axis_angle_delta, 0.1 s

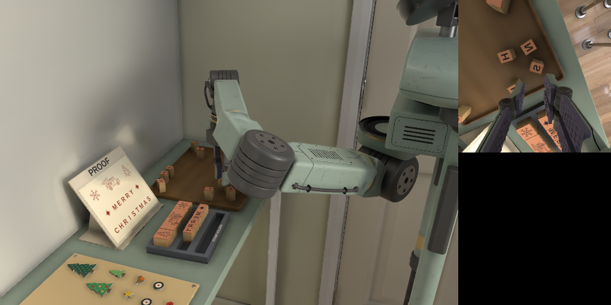R 618 1 87, 0 0 -100, -93 37 0, 28. Base. Camera 170 936 633, 38 -82 -42, -91 -42 0

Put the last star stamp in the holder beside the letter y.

position: 0.3 -6.1 0.0; rotation: -0.05 -0.02 -1.00 9.0
